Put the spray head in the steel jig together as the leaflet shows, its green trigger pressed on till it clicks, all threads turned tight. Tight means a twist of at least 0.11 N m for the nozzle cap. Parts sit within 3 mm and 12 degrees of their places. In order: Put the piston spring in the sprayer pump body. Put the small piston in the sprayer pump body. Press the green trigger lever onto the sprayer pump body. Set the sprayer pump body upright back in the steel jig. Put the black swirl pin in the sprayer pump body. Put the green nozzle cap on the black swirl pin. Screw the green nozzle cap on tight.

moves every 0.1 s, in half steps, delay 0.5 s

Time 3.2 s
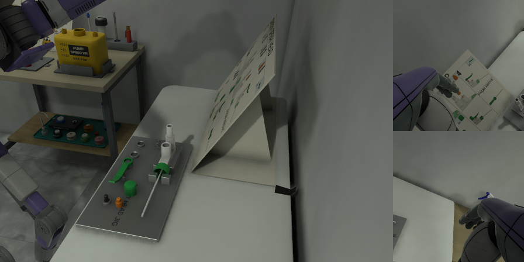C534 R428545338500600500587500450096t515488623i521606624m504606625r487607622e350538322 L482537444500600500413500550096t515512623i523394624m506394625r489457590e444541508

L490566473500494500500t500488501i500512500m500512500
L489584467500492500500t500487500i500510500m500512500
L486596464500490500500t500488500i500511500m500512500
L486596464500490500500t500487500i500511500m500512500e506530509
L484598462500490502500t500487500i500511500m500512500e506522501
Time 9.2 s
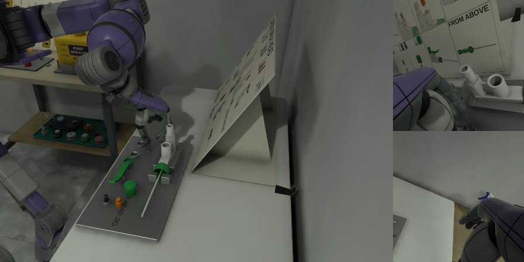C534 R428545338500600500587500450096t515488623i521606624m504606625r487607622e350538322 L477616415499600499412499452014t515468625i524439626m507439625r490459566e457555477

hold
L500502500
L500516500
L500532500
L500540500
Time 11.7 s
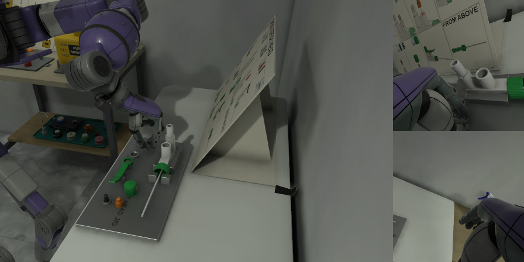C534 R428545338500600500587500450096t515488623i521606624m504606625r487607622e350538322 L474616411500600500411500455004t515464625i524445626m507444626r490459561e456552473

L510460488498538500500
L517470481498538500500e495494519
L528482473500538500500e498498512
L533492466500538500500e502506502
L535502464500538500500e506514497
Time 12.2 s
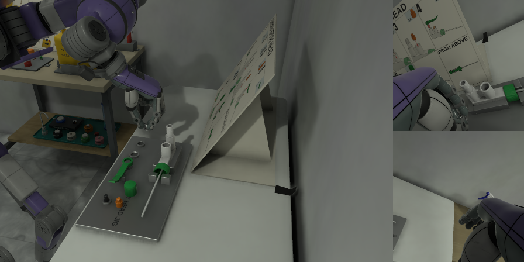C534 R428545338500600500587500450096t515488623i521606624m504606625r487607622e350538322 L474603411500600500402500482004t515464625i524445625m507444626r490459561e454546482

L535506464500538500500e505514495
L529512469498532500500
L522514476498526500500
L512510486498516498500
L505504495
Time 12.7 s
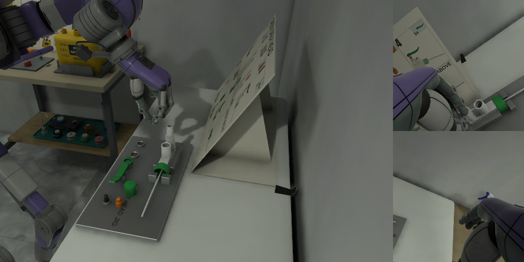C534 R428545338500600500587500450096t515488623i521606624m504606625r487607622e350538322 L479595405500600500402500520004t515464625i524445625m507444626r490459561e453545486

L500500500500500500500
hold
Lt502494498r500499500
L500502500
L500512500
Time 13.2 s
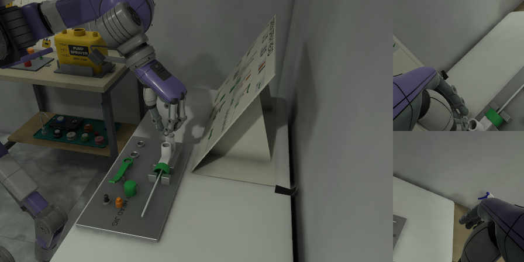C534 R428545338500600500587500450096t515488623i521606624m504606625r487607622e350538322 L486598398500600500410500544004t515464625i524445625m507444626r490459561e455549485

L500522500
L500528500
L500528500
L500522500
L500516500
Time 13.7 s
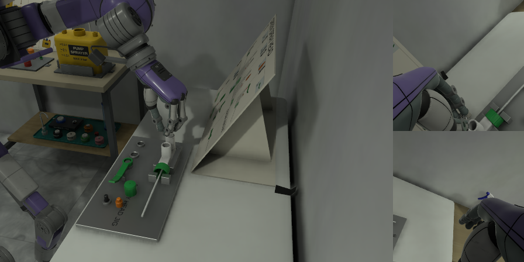C534 R428545338500600500587500450096t515488623i521606624m504606625r487607622e350538322 L486598398500600500410500544004t516464624i524445625m507444626r490459561e455549485

L500510500
L500508500t500496499i500502500
Lt500499500i500501500m500501500
L500504500t500501500i500500499m500499500
Lt500501500i500499500m500498500
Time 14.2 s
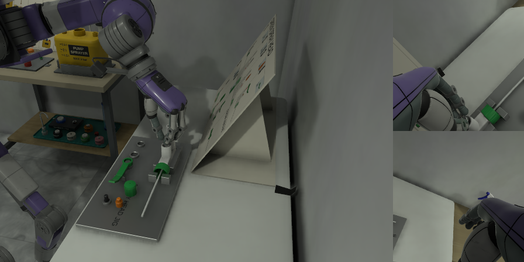C534 R428545338500600500587500450096t515488623i521606624m504606625r487607622e350538322 L486604398500600500410500544004t516464624i524444626m507444626r490458561e455552485

Lt500502500i500498500m500497500
Lt500502500i500497500m500497500
Lt500503500i499497500m500496501
Lt500501500m500496501
L500498500i500499500m500496501
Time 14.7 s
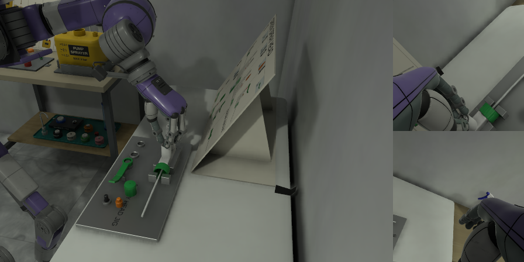C534 R428545338500600500587500450096t515488623i521606624m504606625r487607622e350538322 L486606398500600500410500544006t516465625i524444626m507444626r490458561e456553485

L497482496500504500500
L494464487500508500500i500499500m500497501e495480497
L478472465500520500500t500503500i500495500m500496500r500501502e497482484
L462498443500530500500i500496500m500498499r500501504e502496465
L451520425500536500500r500501504e506510450
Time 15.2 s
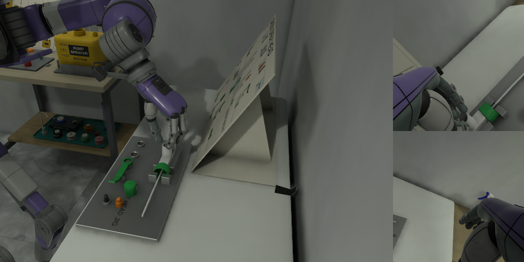C534 R428545338500600500587500450096t515488623i521606624m504606625r487607622e350538322 L486606398500600500410500544012t515468625i524440626m506441625r490458561e456553485

L445528414500540500500e505510442
L441528412498540500500r500500502e504514435
L442528414498538500500r500500501e502518435
L452524427498532500500e499514441
L464518443500524500500
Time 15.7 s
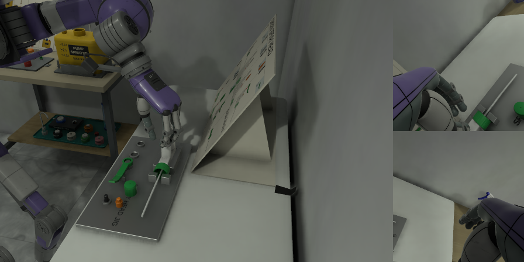C534 R428545338500600500587500450096t515488623i521606624m504606625r487607622e350538322 L482601392500600500417500555019t515470625i524436626m506435626r490459563e455550481

L481510469498514500500
L492504489498506500500
hold
hold
L500514500
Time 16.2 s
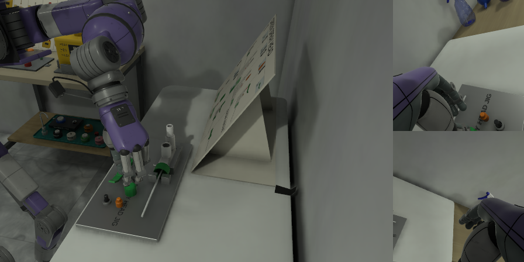C534 R428545338500600500586500450096t515488623i521606624m504606625r487607622e350538322 L468608370500600500439500580020t515470625i524436626m506436625r490460566e456554465

L500530500
L500540502
L500538502
L498532500
L500524500t500496500i500504500m500503500
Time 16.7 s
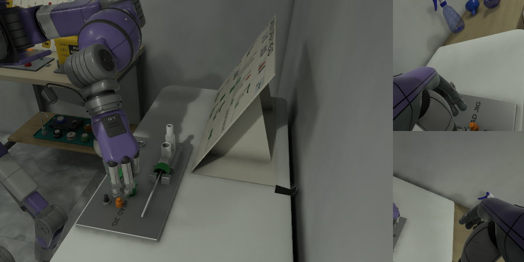C534 R428545338500600500587500450096t515488623i521606624m504606625r487607622e350538322 L465610366500600500445500583020t515470625i524436626m506436625r490460566e456555462

L500514500t500494500i500506500m500505500
L500508500t500494500i500506500m500505500
L500502500t500494500i500506500m500505500
Lt500495500i500506500m500505500
L500500500t500498499i499502499m500501500
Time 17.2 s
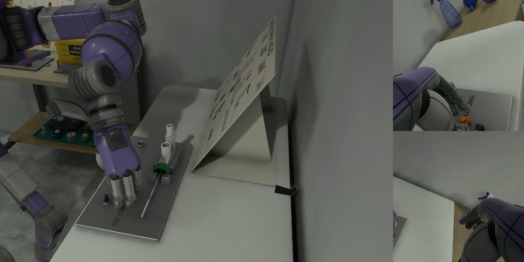C534 R428545338500600500587500450096t515488623i521606624m504606625r487607622e350538322 L465618366500600499445500583020t515470625i524436626m506436625r490460566e457559462

Lt500493497i499503498m500502498r500500499
Lt501491497i499503498m500503498r500500497
hold
L500496500i499504499r500500497
L500472500500496500500r500500497
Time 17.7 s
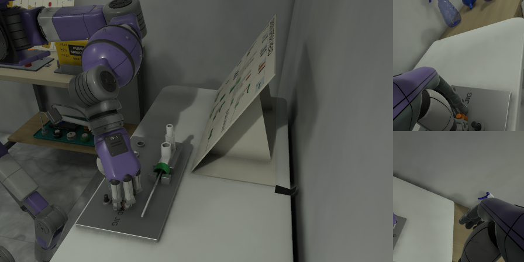C534 R428545338500600500587500450096t515488623i521606624m504606625r487607622e350538322 L465620366500600500445500583007t515465625i524443626m506442626r490460566e457560462

L503448506500490500500i499505499e494464501
L519438527500478500500r500500497
L535444555500468500500
L551452579500464500500
L559460590502462500500r500499498
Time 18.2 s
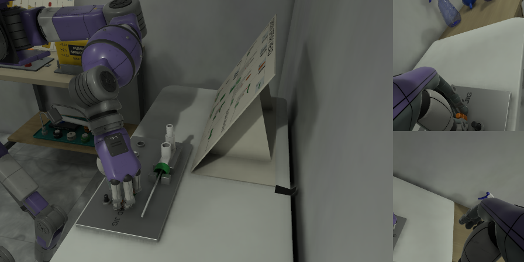C534 R428545338500600500587500450096t515488623i521606624m504606625r487607622e350538322 L465620366500600500445500583006t515464624i524443626m507442625r490460563e457560462

L561464591502462500500e495478568
L559464588500462500500
L551470577500468500500
L538478559502476500500
L521488531502488500500
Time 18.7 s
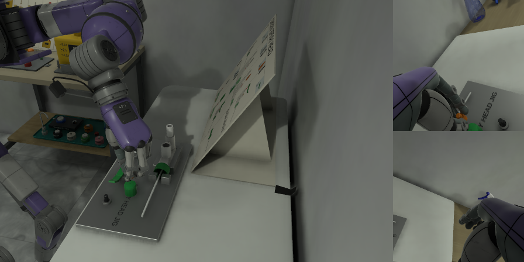C534 R428545338500600500587500450096t515488623i521606624m504606625r487607622e350538322 L471606376500600499429501570006t515464625i524444626m507442625r490460559e456553470

hold
L500500500
hold
hold
L500512498
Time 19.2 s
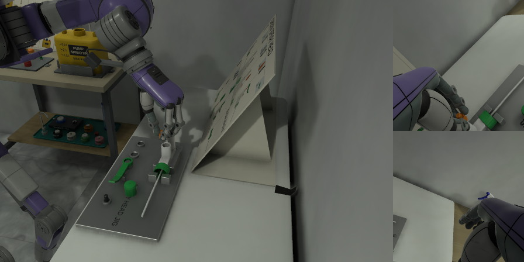C534 R428545338500600500587500450096t515488623i521606624m504606625r487607622e350538322 L485598397500600499411501546006t515464625i524444626m507442625r490459557e455550484

L500522498
L500530498
L500528500
L500524500e501502496
L500516500
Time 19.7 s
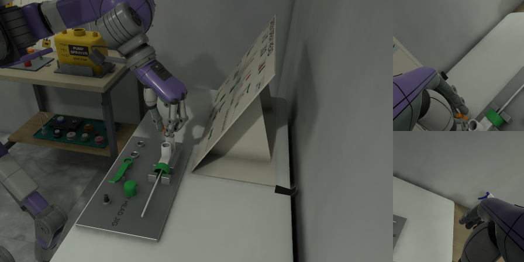C534 R428545338500600500587500450096t515488623i521606624m504606625r487607622e350538322 L486598398500600500411500545006t515464625i524444626m507442625r490459557e455549485

L500508500
L500508500t501494499i499503499r500499500
L500504500t500498500i500501500m500501500
L500504500t500501500i500499500m500499500r500501500
Li500499500m500498500r500501500
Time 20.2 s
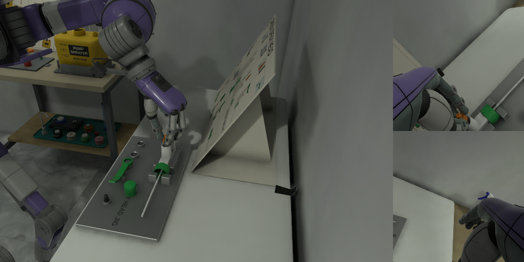C534 R428545338500600500587500450096t515488623i521606624m504606625r487607622e350538322 L486604398500600500411500545006t515464625i524444626m507442625r490459557e455552485

Lt500502499i500498500m500497500
Li500497500m500497501
Lt500502500i500497500m500496501
hold
L500488500500498500500m500496501
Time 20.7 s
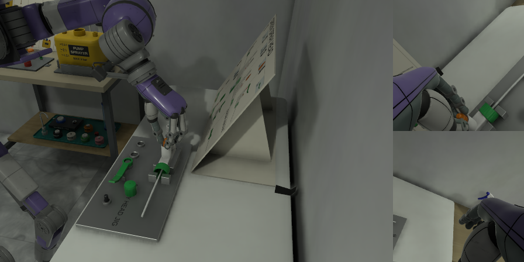C534 R428545338500600500587500450096t515488623i521606624m504606625r487607622e349538322 L486606398500600500411500545008t515465625i525443626m507442625r490458557e455552485

L498468500500496500500
L477462498500490500500t500505500i500494500m500494500r500500503
L444478495500482500500t500510499i499490499m500491499r500501505
L420506493500476500500m500494499r500501506
L418532493500472500500t500505500r500501505e500490464
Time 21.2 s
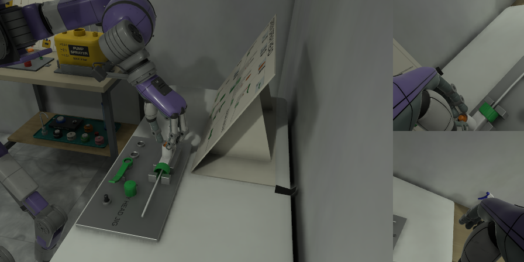C534 R428545338500600500587500450096t515488623i521606624m504606625r487607622e349538322 L486606398500600500411500545013t515467625i524439626m506439625r490459557e455552485

L428544495500474502500e501498459
L443542497502480502500r500500502e502502463
L463528498500488500500e502506473
Le500500488
L498502500
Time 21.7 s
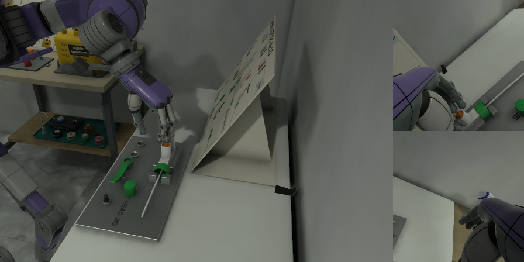C534 R428545338500600500587500450096t515488623i521606624m504606625r487607622e349538322 L477601397501600499406501534031t515476624i524431625m507429625r490460562e455548482

hold
hold
L500510500
L500526502
L500538502
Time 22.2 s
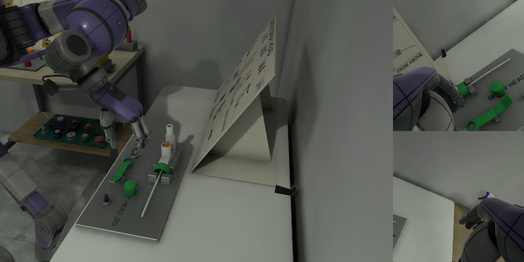C534 R428545338500600500587500450096t515488623i521606624m504606625r487607622e350538322 L464609396501600499402501519033t515477625i523429625m507429625r490460566e455549475

L500542502
L500534500500500500500
L500526500t500499500
L500516500t500494500i500506500m500505500
L500510500i500511500m500511500
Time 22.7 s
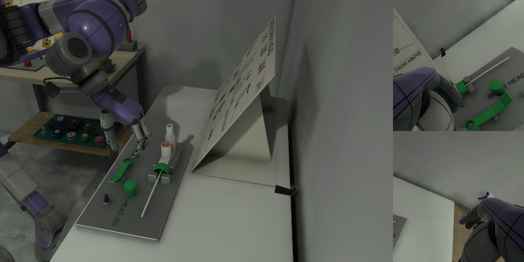C534 R428545338500600500587500450096t515488623i521606624m504606625r487607622e349538322 L464611396501600499402501520033t515477625i523429625m507429625r490460566e456550475

L500506500t500495500i500507500
Lt500495500i500505500m500504500
Lt501498499i500501500m500499500
Lt501493498i500503499m500501499r500500499
Lt501488496i499506498m499505498r500500497
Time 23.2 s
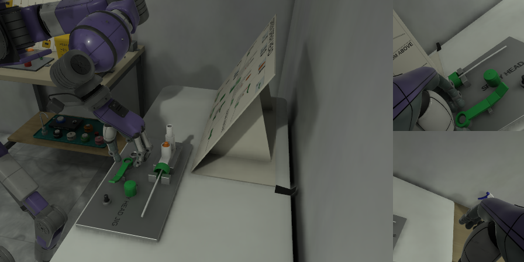C534 R428545338500600500587500450096t515488623i521606624m504606625r487607622e349538322 L464619397500600499402501520030t515475625i524430625m507430625r490460566e457554474

hold
Lt501491498r500500497
L500486500r500500497
L500464500e495478505
L509440503r500500497e490462512
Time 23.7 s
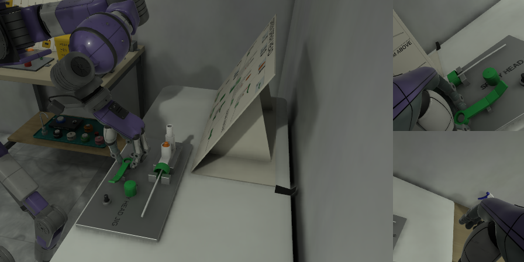C534 R428545338500600500587500450096t515488623i521606624m504606625r487607622e349538322 L464620397500600499402500520019t515471624i524438626m507437625r490460565e457554474

L519424507
L541422516r500499497
L563428524
L576440528t501490497i499506498
L578442530t501489497i499507498m500504499r500499499
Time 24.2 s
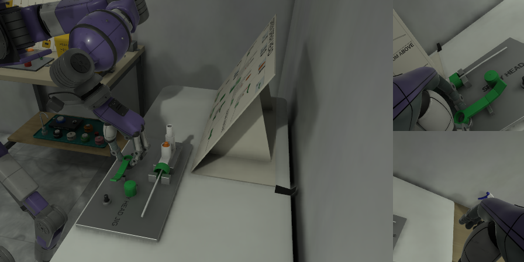C534 R428545338500600500587500450096t515488623i521606624m504606625r487607622e349538322 L464616397500600499402501519017t515470624i524438625m506439625r490460561e456553474

L569450527
L552460522t501489497m500505498r500499499
L534474513t501488497i499508498r500498499e495488507
Le496490503
hold
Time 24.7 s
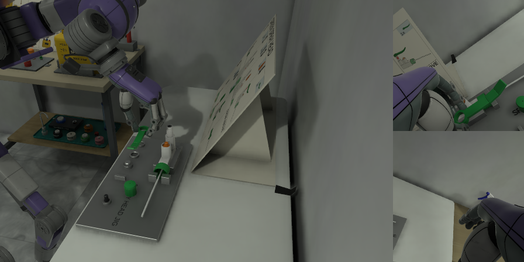C534 R428545338500600500587500450096t515488623i521606624m504606625r487607622e350538322 L474600400500600499402500520017t515470624i524438625m506439625r490459557e454546482

L500502500
hold
L500512500
L498532500500502500500
L498542500
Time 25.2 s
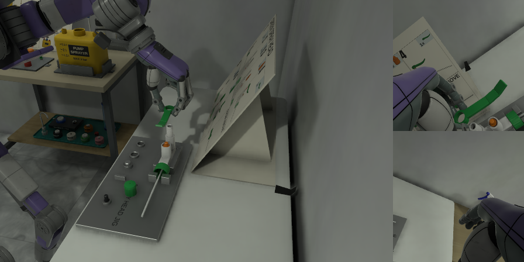C534 R428545338500600500587500450096t515488623i521606624m504606625r487607622e350538322 L488590406500600499402500520016t515470624i524438625m506439625r490457555e453544486

L498538500
L498530500
L500522500
L500520500
L500520500
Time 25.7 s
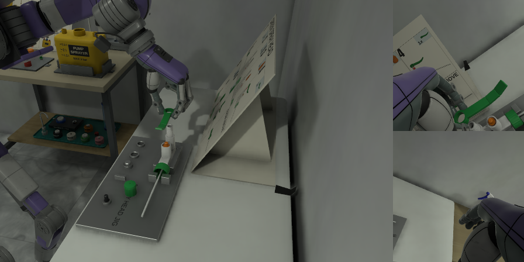C534 R428545338500600500587500450096t515488623i521606624m504606625r487607622e350538322 L488593406500600499402500520016t515470624i524439626m506439625r490456555e453546486

L500522500
L500520500
L500514500
L500510500
L500506500t500494499i499504499m500502500
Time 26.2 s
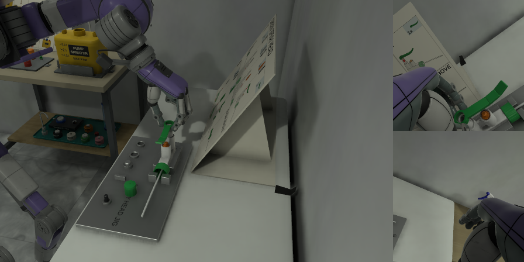C534 R428545338500600500587500450096t515488623i521606624m504606625r487607622e350538322 L487600406500600500402500520016t515470624i524439626m506439624r490456555e454549487

L500504500t500501500i500499500m500499500
hold
L500502500t500501500i500498500m500498500
Lt500502500i500498500m500498500
Lt500503500i500497500m500497500
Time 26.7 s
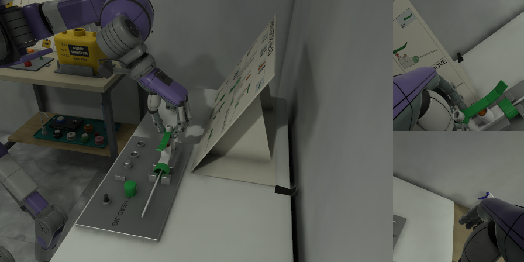C534 R428545338500600500587500450096t515488623i521606624m504606625r487607622e350538322 L487604406500600499402500521016t514470624i524439626m506439624r490456555e455551487

Li500497500
L500494500t501501500i500497500m500497500r500502504
L500486498t501498500i499500500m501500501r500503509
L500484498t501494500i499506500m501504501r500503510e496484499
L498486500m500505500e496486501
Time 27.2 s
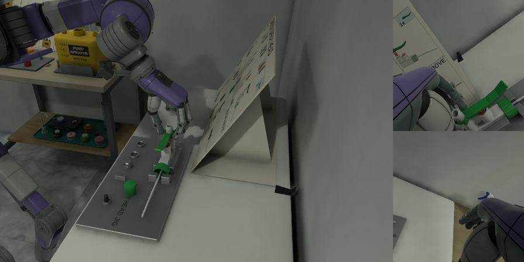C534 R428545338500600500587500450096t515488623i521606624m504606625r487607622e350538322 L487605406500600499402500520021t514472624i524436626m506437625r490456555e455552487

L500490500t500495500i500506500m500506500
Lt500496500i500506500m500506500
Lt500496500i500506500m500505500
L500502500t500496500i500507500m500506500
L498506500t500500499i500507499m500501499
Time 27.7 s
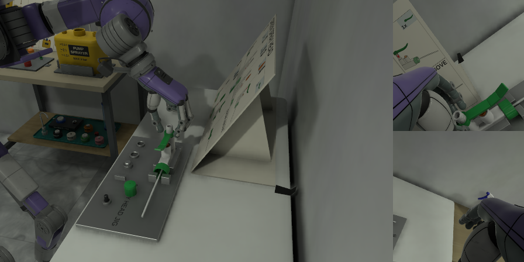C534 R428545338500600500587500450096t515488623i521606624m504606625r487607622e350538322 L487603405500600499402500520024t515473624i524434626m506434626r490459562e455550487

L498510500t500495498i499503498m500503498r500500499
L498516500t501492497r500500497
L498522502t501492498
L498526502r500500497
L498532502t500494499r500500497
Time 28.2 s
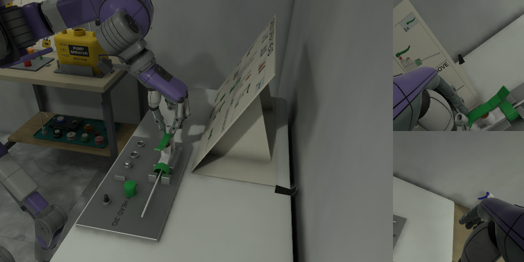C534 R428545338500600500587500450096t515488623i521606624m504606625r487607622e350538322 L487602405500600499402501521009t515467625i524444626m506443626r490460566e454549487

L496538503i500503500r500500497
L494542503
L496544503r500499498
hold
hold
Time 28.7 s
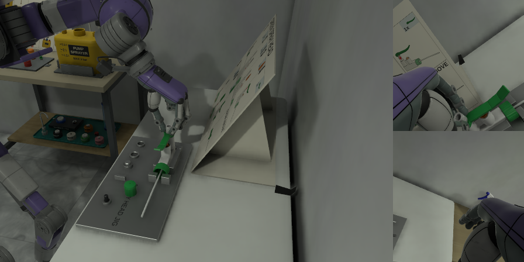C534 R427545338500600500587500450096t515488623i521606624m504606625r487607622e350538322 L488603405502600499402502521007t515466624i524445625m506443624r490460563e455550487

L494542503
L494532503
L494522503
L496512503
L496504503t500495499i499502499
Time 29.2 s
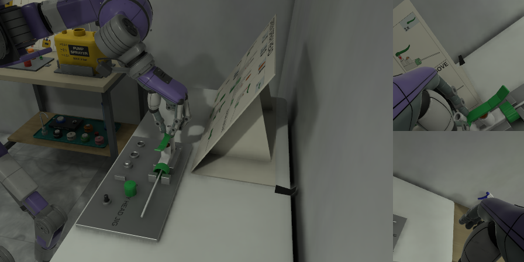C534 R427545338500600500587500450096t515488623i521606624m504606625r487607622e350538322 L488603405503600498402503520007t515467624i524446625m506444623r490459560e455551487

L496502503t500499500i500501500m500501500
L498496502t500501500i500500499m500500499
L498476500500502502500t500502500i500499500m500499499
L497454494t500499500i500501500m500501500e493476497
L477450469500506500500t500499500i500501500m500500499e494468475
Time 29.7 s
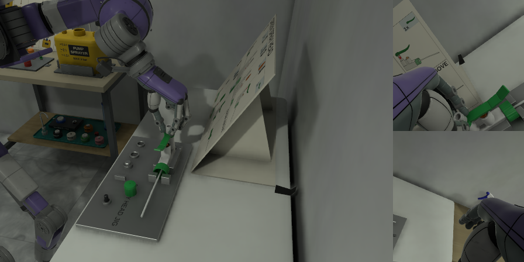C534 R427545338500600500586500450096t515488623i521606624m504606625r487607622e350538322 L487603405502600499402502520007t515467624i524445626m507443624r490459559e455551487

L454464441500508500500t500502500i500497500m500497500e496470450
L439488421500510500500t500504499i500496499m500495499e499480431
L433506414500510500500t500504499m500495500e499490421
L433526414500510500500t500501500i500494500m500498501r500501503e499500419
L436542419500510500500t500498500r500501505e497508419
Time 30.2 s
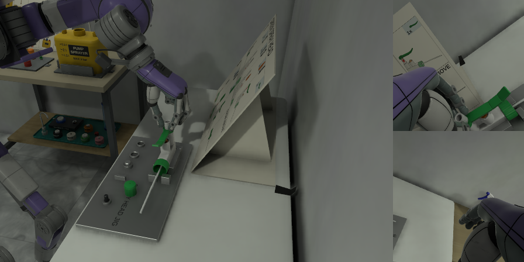C534 R428545338500600500587500450096t515488623i521606624m504606625r487607622e350538322 L487598405500600499402500521011t516469625i524444626m507442624r490459559e454548487

L439552421500510500500i499497500m500500501r500501505e495514420
L441554426500508500500r500500504e493522422
L451548437500508500500m500499501e491520435
L464534453
L480518475498504500500
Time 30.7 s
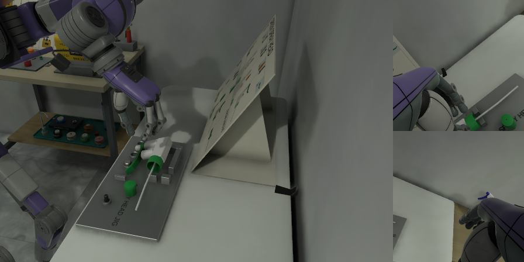C534 R428545338500600500587500450096t515488623i521606624m504606625r487607622e350538322 L472596387500600500404500529019t515472624i524440625m507437624r490459560e454544470

hold
hold
hold
L500514500
L500530500
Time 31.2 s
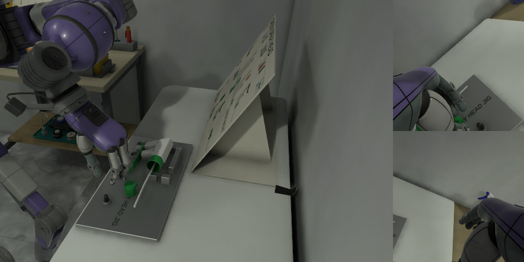C534 R428545338500600500587500450096t515488623i521606624m504606625r487607622e350538322 L459607369500600500407500536018t516470624i523437625m507437625r490460566e452548452

L500542500
L500538500
L498532500
L500522500t499498500i500502500m500503500
L500514500t499496500i500504500m500505500
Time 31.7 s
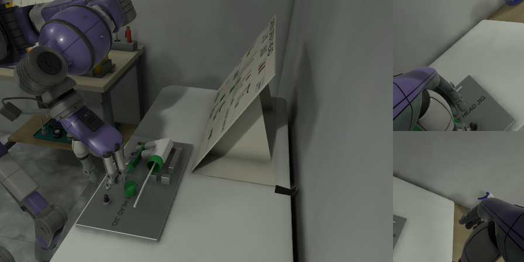C534 R428545338500600500587500450096t515488623i521606624m504606625r487607622e350538322 L458609368500600499407500537018t516470624i523437625m507436625r490460566e452549451

L500508500i500504500m500505500
Lt500496500i500504500m500505500
Lt500496500i500505500m500505500
Lt500496500m500506500
Lt500496500i500505500m500506500
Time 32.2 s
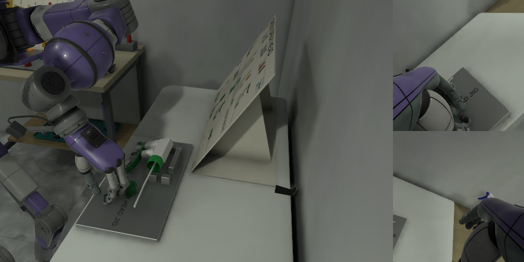C534 R428545338500600500587500450096t515488623i521606624m504606625r487607622e350538322 L458617368500600500407500537018t515470624i523437625m507437625r490460566e453554450

Lt500496500i500505500
Lt500499500i500501500m499501499
L500496500t500497499m499501499r500500499
L500476500r500500498e496482503
L505450505t501496499i499503499m500503500e495470509
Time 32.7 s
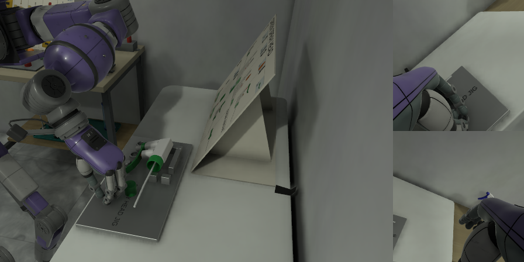C534 R428545338500600500587500450096t515488623i521606624m504606625r487607622e350538322 L458619368500600500407500537003t515463624i524444625m507446626r490460566e453555450

L523436527i499504499r500499498e502466536
L543438554e509470565
L559444574e512478585
L564452581e509484592
L564456583e505490590
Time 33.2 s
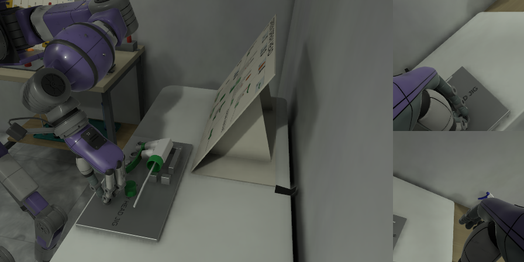C534 R428545338500600500587500450096t515488623i521606624m504606625r487607622e350538322 L458617368500600500407500537000t515461624i524445626m506448625r490460565e453553450

L566456584e501494591
L564456583e497498582
L561460579e494500574
L553466566e492500562
L538474548
